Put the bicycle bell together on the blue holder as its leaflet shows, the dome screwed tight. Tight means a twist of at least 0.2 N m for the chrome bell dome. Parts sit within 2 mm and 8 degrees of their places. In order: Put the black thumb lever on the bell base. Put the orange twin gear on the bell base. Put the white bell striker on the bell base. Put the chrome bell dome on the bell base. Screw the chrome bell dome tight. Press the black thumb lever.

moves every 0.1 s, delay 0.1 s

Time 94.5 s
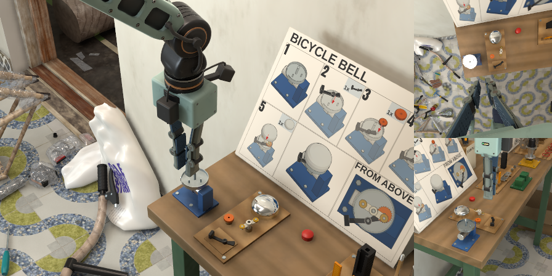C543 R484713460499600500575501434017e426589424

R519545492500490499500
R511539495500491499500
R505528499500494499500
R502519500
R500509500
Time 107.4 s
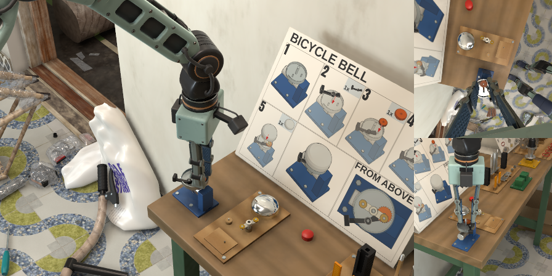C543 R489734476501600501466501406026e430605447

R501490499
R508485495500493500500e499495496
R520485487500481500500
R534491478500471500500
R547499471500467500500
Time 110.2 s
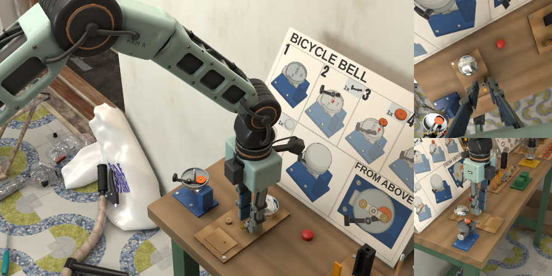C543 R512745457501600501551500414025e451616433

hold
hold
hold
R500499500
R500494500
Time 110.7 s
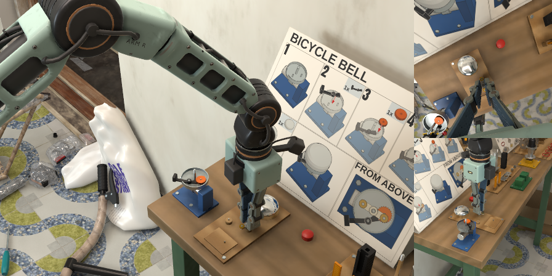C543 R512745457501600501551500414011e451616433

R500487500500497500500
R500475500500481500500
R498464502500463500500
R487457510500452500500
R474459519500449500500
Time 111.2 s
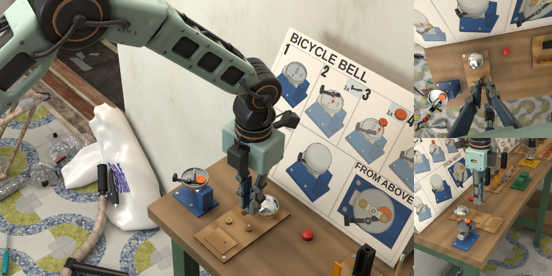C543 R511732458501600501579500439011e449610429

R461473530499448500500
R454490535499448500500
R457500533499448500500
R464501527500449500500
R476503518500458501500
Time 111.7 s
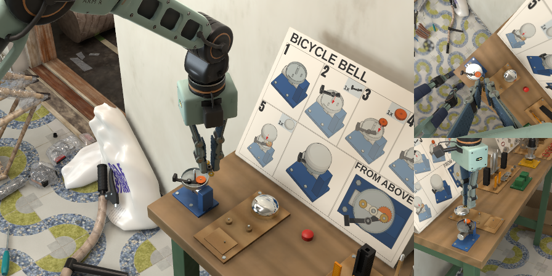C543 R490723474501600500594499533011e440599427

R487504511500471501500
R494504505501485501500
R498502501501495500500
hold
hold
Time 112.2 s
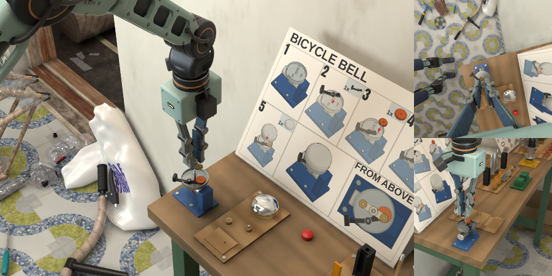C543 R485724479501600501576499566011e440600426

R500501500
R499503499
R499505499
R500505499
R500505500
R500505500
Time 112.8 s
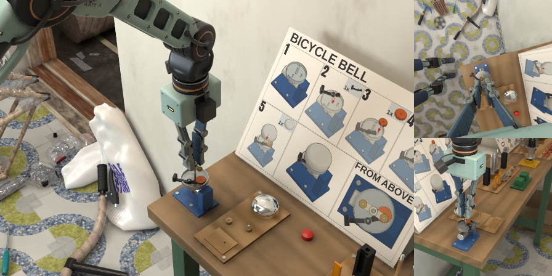C543 R485726478501600501576499565011e441600427

R500506500
R500506500
R500505500
R500505500
R500506500
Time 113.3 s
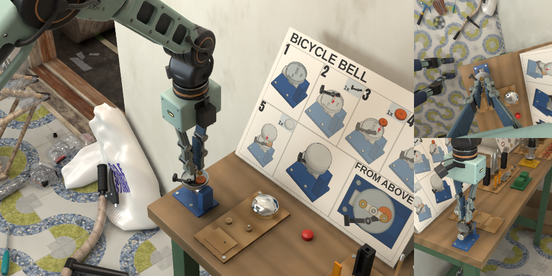C543 R485729478501600501576499565011e442601427

R500506500
R500505500
R500505500
R500504500
R500503500
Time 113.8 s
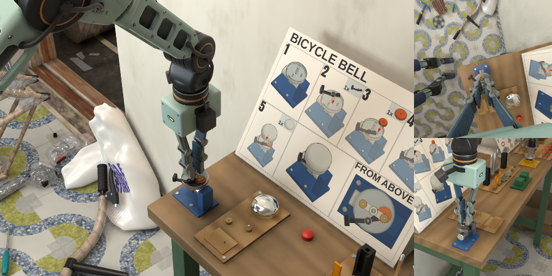C543 R485732478501600501576499565011e443603428

R500502500
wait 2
R500500500500500500540
R500500500500500500540
R500500500500500500540
R500500500500500500540
R500500500500500500540
R500500500500500500540
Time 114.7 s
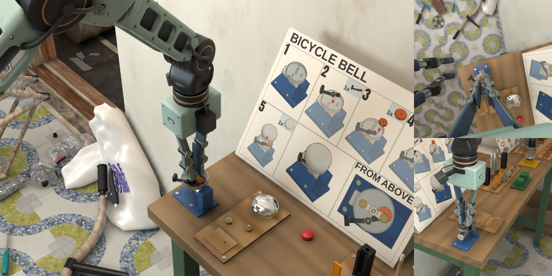C543 R485733479501600501576499565011e443603429

R500500500500500500540
R500500500500500500540
R500500500500500500535
hold
hold
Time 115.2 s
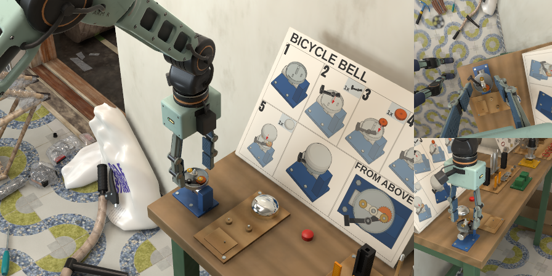C543 R485733479501600501576499565069e443603429

hold
R500499500
R501495499
R504490499500499500500
R514490497500493500500
R526493494500487500500
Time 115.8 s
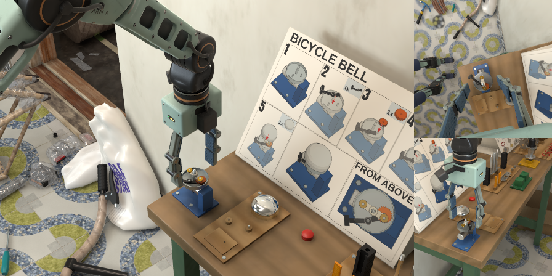C543 R486731478501600501575499566076e443603428

R538502492500484500500
R546509490500482500500
R548514489500481500500
R547516489500481499500
R537519491500481499500
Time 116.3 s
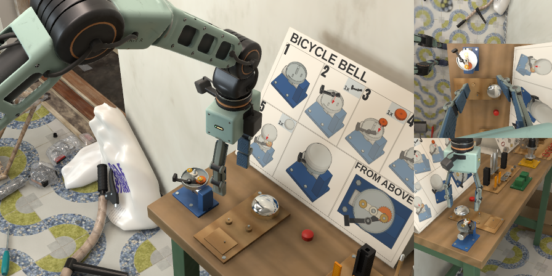C543 R506732473500600500552500585076e454613423

R525521494501482499500
R513518498501485499500
R505513500500489499500
R501507500500494499500
hold
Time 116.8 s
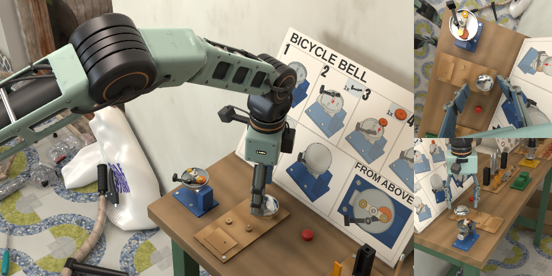C543 R518742470500600501524499597076e462626421

hold
hold
R503504500500503500500
R505508500500505500500
R505512500500506500500
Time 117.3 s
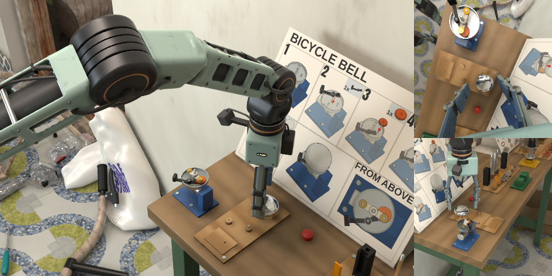C543 R519743470501600501524499597076e462627421

R503513500500507500500
R502512500500505500500
R501510500
R500507500
R500504500
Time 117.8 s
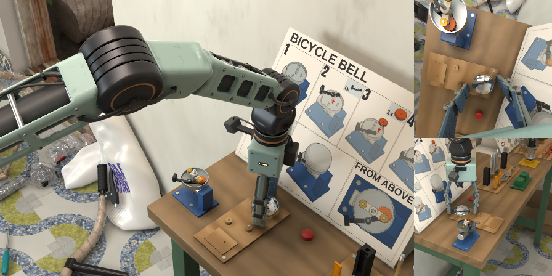C543 R521749470500600501533499595076e464632422

hold
hold
R500498500500500500500
R500495500
R500495500
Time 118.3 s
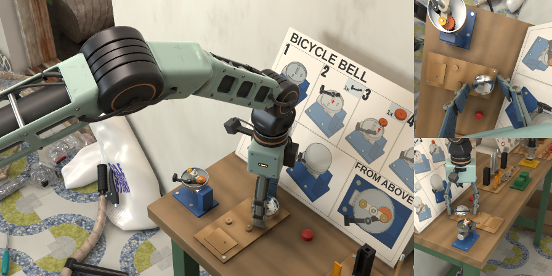C543 R521749470500600500533500594076e464632423

hold
R500499500
hold
hold
hold
R500501500500500500472
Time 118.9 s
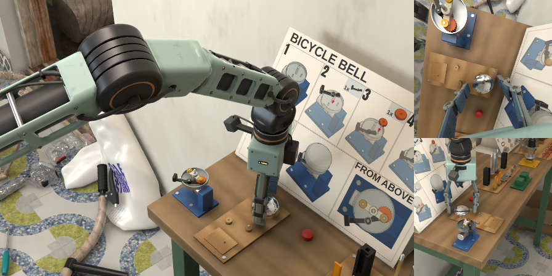C543 R521748470500600501533499595076e464631422

hold
R500500500
hold
hold
hold
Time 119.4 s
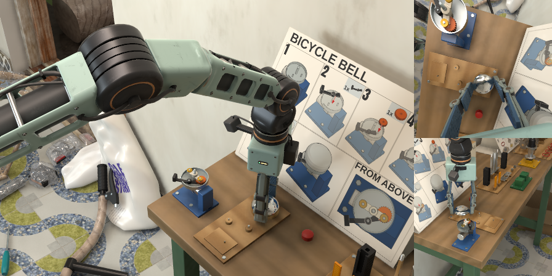C543 R521748470500600501533499595057e464631422

R500497500
R500492500
R500483500500496500500
R500473500500487500500
R496462501500480500500
R488454501500477501500
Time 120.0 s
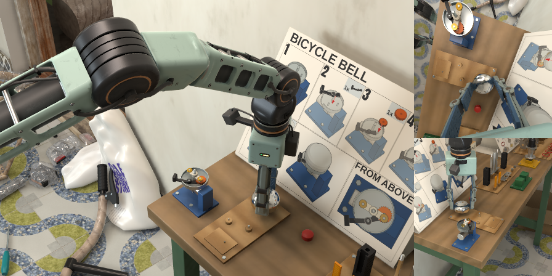C543 R521741470501600501524499597057e462627421

R475459504500476501500
R459474506499475500500
R448489508499475500500
R445496508500476501500
R449500507500476501500
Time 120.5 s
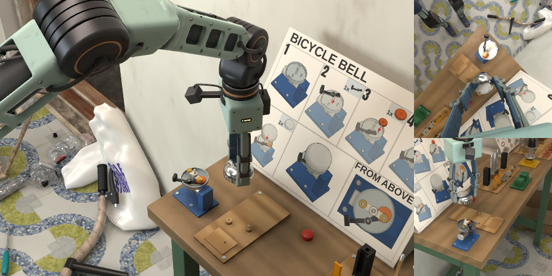C543 R504724473501600500479500598057e454610416

R458502506500476501500
R470505505500478501500
R484508502500484501500
R493508501500490501500
R498504500
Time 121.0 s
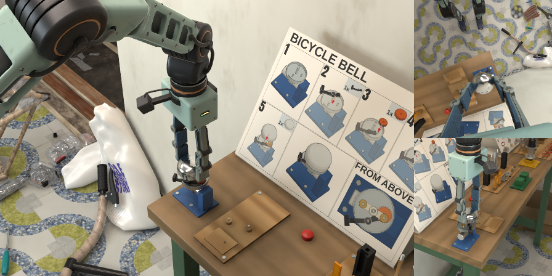C543 R484726476501600500441500581057e449604415

R499500500500499500500
hold
hold
R501501501
R502502503
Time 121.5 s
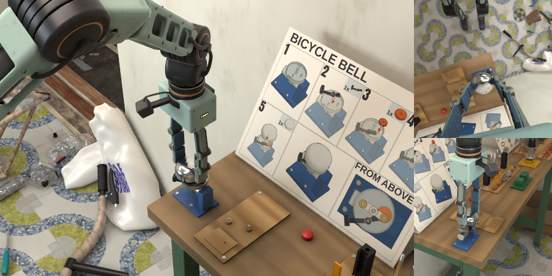C543 R483727476500600500438500578057e449604415

R503503503
R504503503
R504502503
R504502503
R503503503
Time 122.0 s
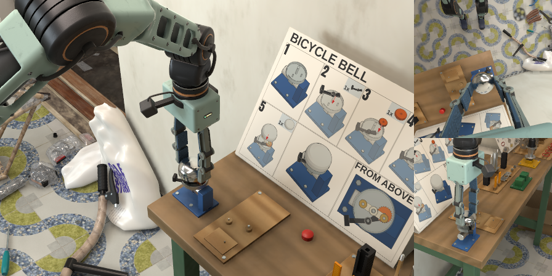C543 R485728478500600500438500578057e451606416

R501504502
R500504501
R500504500
R500503499
R500503500
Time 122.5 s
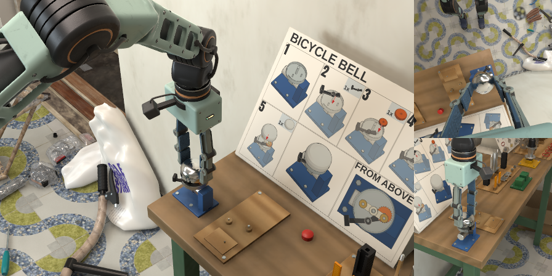C543 R486730479500600500438500579057e452608417

R500503500
R500503500
hold
hold
R500501501500514500500
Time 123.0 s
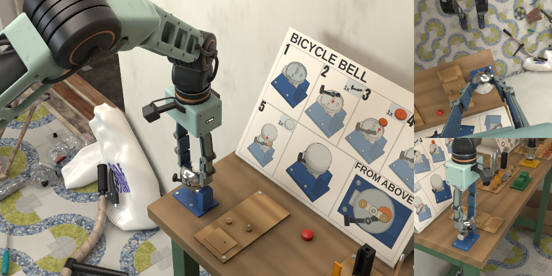C543 R486732478500600500438500579057e452609417

R501501500500530500500
R501501500500545500500e487492514
R501501499500554500500
R500501499500558500500
R500501499500558500500
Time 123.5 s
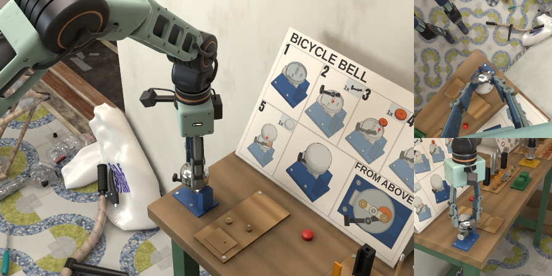C543 R486732478500600500495500600057e448606422

R500501499500558500500
R500501498500559500500
R499501498499558500500
R499501498499558500500
R499501498499559500500
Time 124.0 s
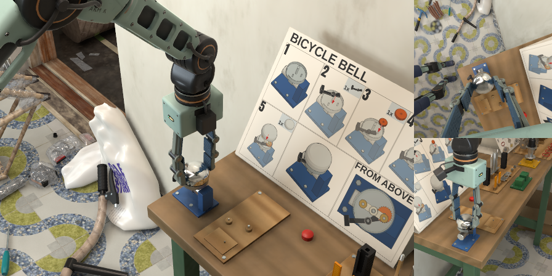C543 R486732478500600501587499549057e441603430

R499501498499558500500
R498501499499558501500
R498501499500558501500
R498501499500558501500
R498501499500558501500
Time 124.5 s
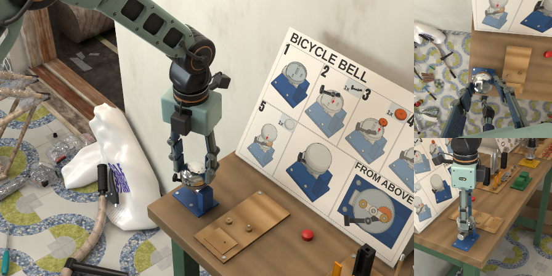C543 R485732478501600501582500443057e434602439

R498501499500559501500
R498501500500557501500
R499501500500558501500
R499501500500558501500
R499501500500558500500
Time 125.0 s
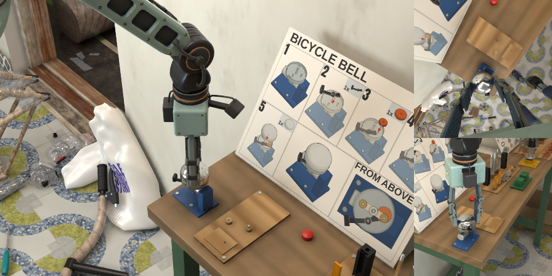C543 R485732478501600500476500403057e426604449

R499501500500558500500
R500500500500558500500
R500500500500558500500e485509518
R500500500500559500500
R501500500500559500500
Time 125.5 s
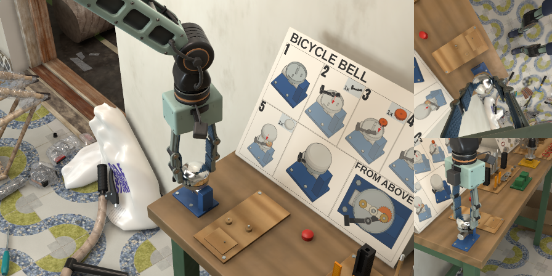C543 R485732479500600501406500467057e420607456

R501500500500558500500
R501500500500556500500
R501500500499549500500
R501500500500537500500
R501500500500520500500
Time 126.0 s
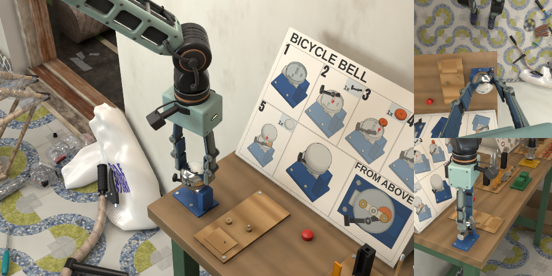C543 R485732479500600500425500566057e414612464

R501500500500506500500
hold
hold
R501500500500500500510
R501500500500500500509
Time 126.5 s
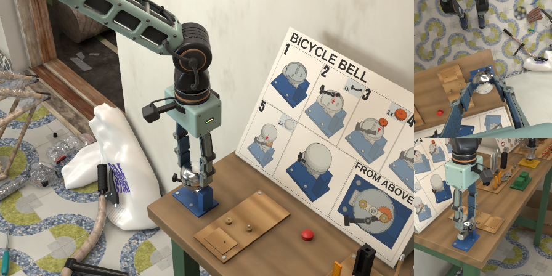C543 R485732479500600500438500578057e413613466

hold
hold
R499500499500492500500
R499500499500478500500
R499500499500464500500
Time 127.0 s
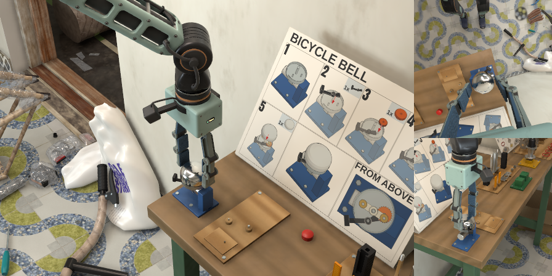C543 R486732478500600500434500575066e414613465

R499499499500451500500
R500500500500444500500
R500500500500441500500
R500500500500441500500e510491487
R500499500500442500500
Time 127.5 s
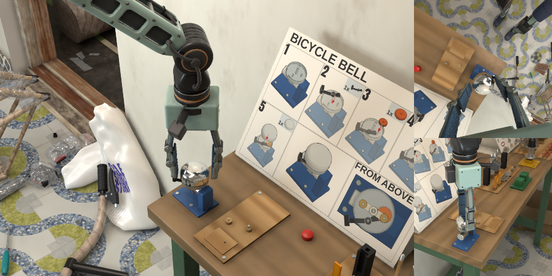C543 R485732478500600500400500494066e419608458

R499500500500442500500
R500500500500443500500
R500500500500443500500
R500499501500441500500
R500500500500441501500
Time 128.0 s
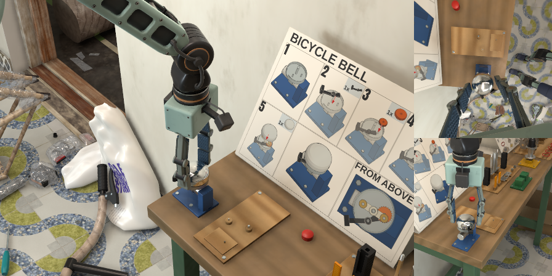C543 R485732478501600500460501408066e425604450

R500500500500443501500
R500500500500442500500
R500500500500442500500
R500500500500442500500
R500500500500441500500
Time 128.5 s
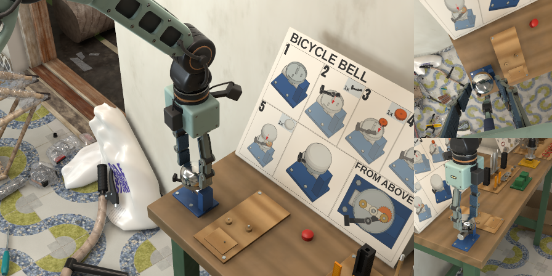C543 R485732478501600500573500431066e434602440

R500500500500442500500
R500500500500442500500
R500500500500442500500e511502487
R499500500500443501500
R499500500500443500500
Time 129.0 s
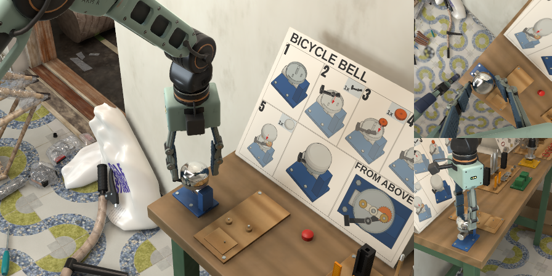C543 R486732478501600500597499524066e439602433

R501500500500442500500
R500500500500442500500
R500500500500443500500
R500500500500442500500
R500501500501442500500
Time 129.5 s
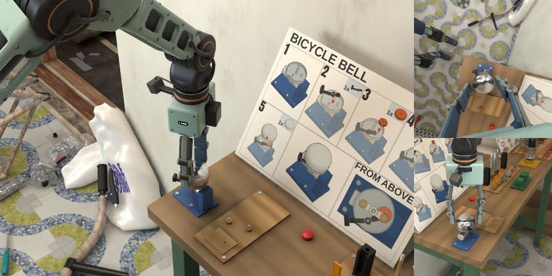C543 R485732478501600500522500597066e446605424

R500501500501448500500
R500501500500457500500
R500500501500471500500
R500500500500487500500
hold
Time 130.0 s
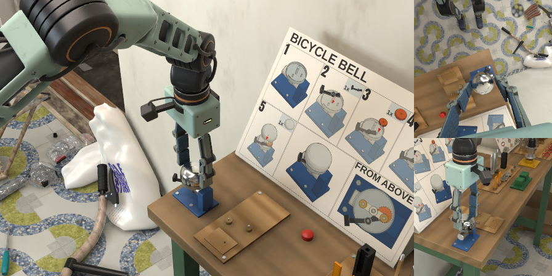C543 R485732478500600500440500580066e452608417

R500500500
hold
R500500500500500500482
hold
hold
hold
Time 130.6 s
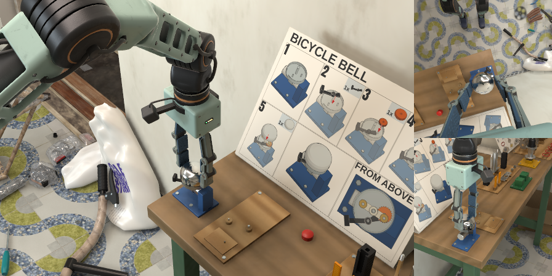C543 R485732478501600500438500578058e452608417

hold
hold
R500500500500508500500
R500500500500522500500
R500500500500537500500
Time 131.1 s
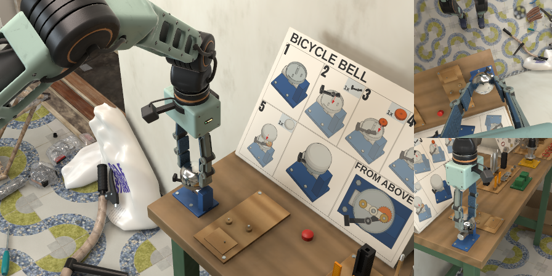C543 R485732478501600500441500581057e451608418

R500500500500549500500
R500500500500556501500
R500500500500558501500
R500500500500558500500
R500500500500559500500e484493519
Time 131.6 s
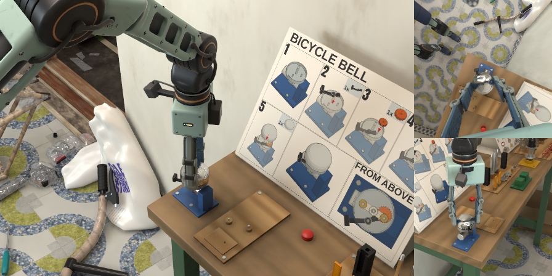C543 R485732478500600500528500596057e446605424

R500500500500558500500
R500500500499558500500
R500500500499557500500
R500500500499558500500
R500500500499559500500
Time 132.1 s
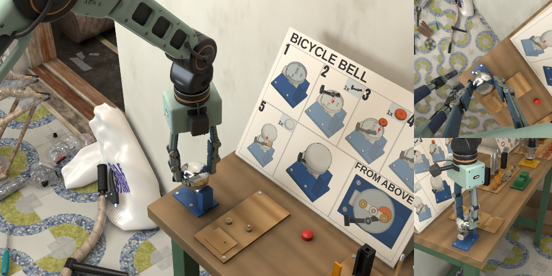C543 R485732478500600501598499518057e439602434

R500500499500559500500
R500500499500559500500
R500500499500558501500
R500500499500557501500
R500500499500558500500
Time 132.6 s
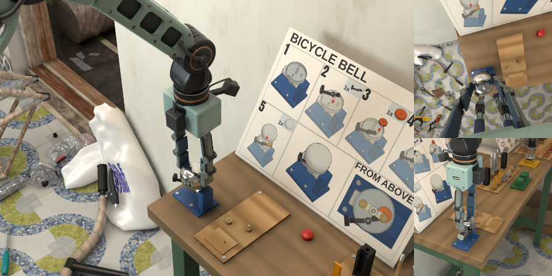C543 R485732478501600500560500420057e432602442

R500500499500559500500
R500500499500559500500
R500500499500559500500
R500500499500559500500
R500500499500558500500
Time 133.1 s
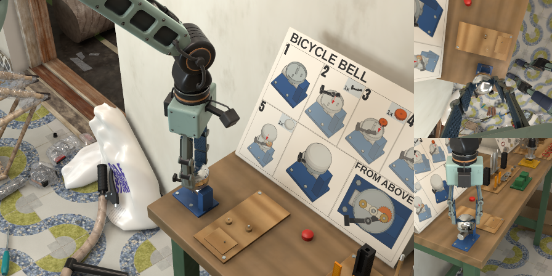C543 R485732478500600500454500411057e425604451

R500500499500558500500
R500500499500558500500
R500500499499557500500
R500500499499559500500e484512519
R500500499499559500500
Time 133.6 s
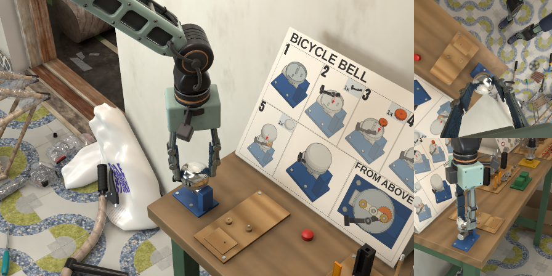C543 R485732478500600501400500500057e419608459

R500500499499554500500
R500500499500543500500
R500500499500528500500
R500500499500512500500
hold
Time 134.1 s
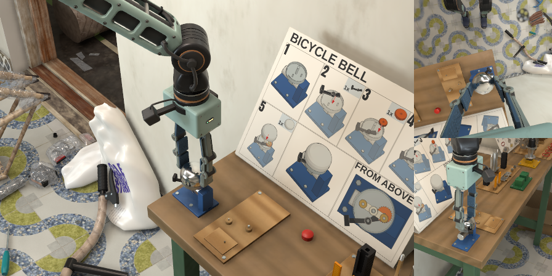C543 R485732478501600501436500577057e413613466

hold
R501500499500500500510
R501500499500500500509
hold
hold
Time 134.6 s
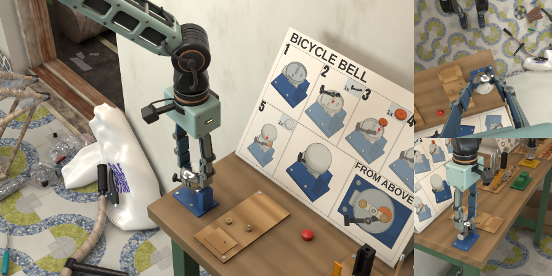C543 R486732478501600501438500579063e413613466

R499500501500497500500
R499500501500485500500
R500499500499471500500
R500499500500457500500
R500500500500447500500
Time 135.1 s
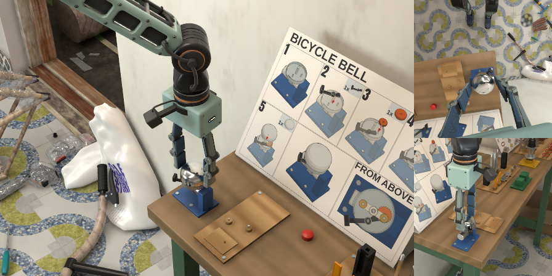C543 R485732478501600500422500562066e414612464

R500500500500443500500
R500500500500442500500
R500499500500442500500
R500500500500442500500
R500500501500442500500e511495487
